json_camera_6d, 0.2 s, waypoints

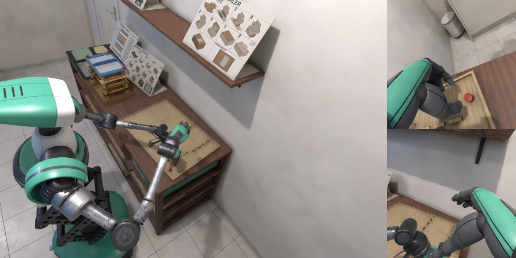R -94 14 1077, -25 5 97, 67 -71 21, 96, tips 15 -12 123, 21 106 124, 4 106 125, -13 107 122, -28 104 102. L -133 203 1310, -13 69 71, -77 -52 37, 21, tips 15 -22 124, 15 -72 126, 6 -43 74, -10 -40 66, -21 -39 59. Base. Camera 1191, 12 -68 -72
{"right": {"position": [-0.094, 0.014, 1.077], "rotation": [-0.698, -0.702, -0.141, 0.672, -0.710, 0.213], "gripper": 0.096, "thumb": [0.015, -0.012, 0.123], "index": [0.021, 0.106, 0.124], "middle": [0.004, 0.106, 0.125], "ring": [-0.013, 0.107, 0.122], "little": [-0.028, 0.104, 0.102]}, "left": {"position": [-0.133, 0.203, 1.310], "rotation": [-0.625, 0.503, -0.597, -0.771, -0.520, 0.369], "gripper": 0.021, "thumb": [0.015, -0.022, 0.124], "index": [0.015, -0.072, 0.126], "middle": [0.006, -0.043, 0.074], "ring": [-0.010, -0.040, 0.066], "little": [-0.021, -0.039, 0.059]}, "base": [0.000, 0.000, 0.000]}

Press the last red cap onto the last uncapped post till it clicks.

{"right": {"position": [-0.094, 0.014, 1.076], "rotation": [-0.697, -0.703, -0.141, 0.672, -0.709, 0.213], "gripper": 0.096, "thumb": [0.015, -0.012, 0.123], "index": [0.021, 0.106, 0.124], "middle": [0.004, 0.106, 0.125], "ring": [-0.013, 0.107, 0.122], "little": [-0.028, 0.104, 0.102]}, "left": {"position": [-0.134, 0.206, 1.313], "rotation": [-0.625, 0.503, -0.597, -0.771, -0.520, 0.368], "gripper": 0.021, "thumb": [0.015, -0.022, 0.124], "index": [0.014, -0.072, 0.126], "middle": [0.006, -0.044, 0.074], "ring": [-0.010, -0.040, 0.066], "little": [-0.021, -0.039, 0.060]}, "base": [0.000, 0.000, 0.000]}
